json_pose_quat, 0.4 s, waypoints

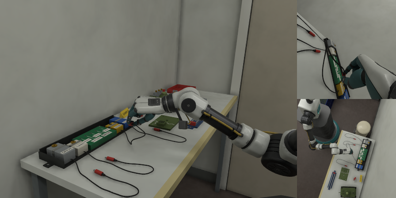R 609 -343 94, 66 -11 -74, 61 66 45, 0, tips 15 37 124, 16 58 125, 6 45 63, -10 43 56, -22 42 51. Base. Camera 190 318 406, 46 -85 -27, -88 -48 3
{"arm": {"position": [0.609, -0.343, 0.094], "rotation": [0.346, 0.403, 0.841, 0.099], "gripper": 0.000, "thumb": [0.015, 0.037, 0.124], "index": [0.016, 0.058, 0.125], "middle": [0.006, 0.045, 0.063], "ring": [-0.010, 0.043, 0.056], "little": [-0.022, 0.042, 0.051]}, "base": [0.000, 0.000, 0.000]}

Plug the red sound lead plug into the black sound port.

{"arm": {"position": [0.651, -0.322, 0.108], "rotation": [0.222, 0.617, 0.737, 0.166], "thumb": [0.017, 0.049, 0.120], "index": [0.018, 0.047, 0.121]}}
